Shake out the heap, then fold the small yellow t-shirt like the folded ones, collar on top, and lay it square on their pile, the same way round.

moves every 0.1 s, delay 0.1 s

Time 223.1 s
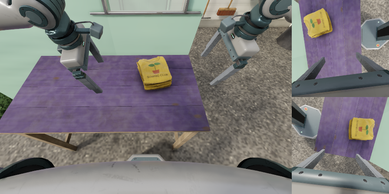C558 R566595343488598516491483598127e651543297 L457594334509598518509517402128e368539315 E500558

hold
L501499498
hold
hold
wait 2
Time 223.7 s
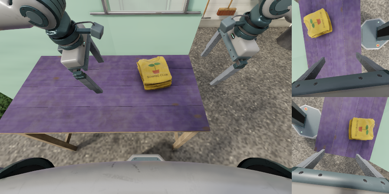C558 R566595343488598516491483598127e651543297 L458594333509598518509517402128e368539315 E500558

hold
hold
hold
hold
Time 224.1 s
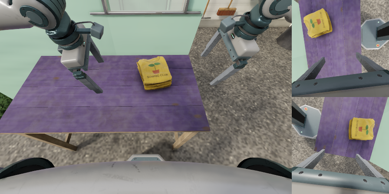C558 R566595343488598516491483598127e651543297 L458594333509598518509517402128e368539315 E500558

hold
